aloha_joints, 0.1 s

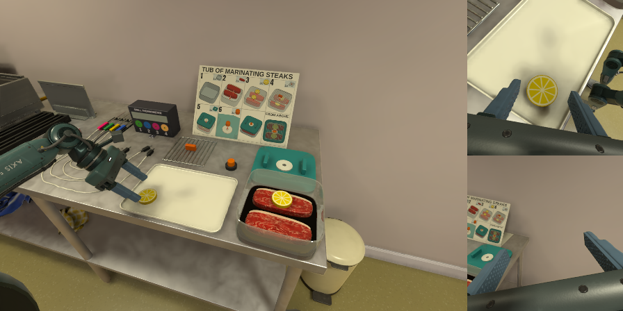R joints 12 44 27 144 -129 73 -3, 436 -320 1188, 98 17 -13, 20 -91 36, 110. L joints 23 69 -23 88 -76 76 -67, 456 381 892, 20 -56 -80, -94 -35 1, 71. Torso joints 388. Base. Head 14 38. Camera 113 21 1329, 77 19 -61, 25 -97 0
[0.402, 1.196, -0.398, 1.544, -1.327, 1.318, -1.163, 0.64, 0.216, 0.770, 0.479, 2.510, -2.256, 1.274, -0.051, 1.00, 0.388, 0.000, 0.000, 0.000, 0.248, 0.661]

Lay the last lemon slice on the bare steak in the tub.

[0.400, 1.170, -0.414, 1.538, -1.350, 1.299, -1.165, 0.64, 0.216, 0.771, 0.479, 2.510, -2.256, 1.274, -0.051, 1.00, 0.388, 0.000, 0.000, 0.000, 0.247, 0.661]
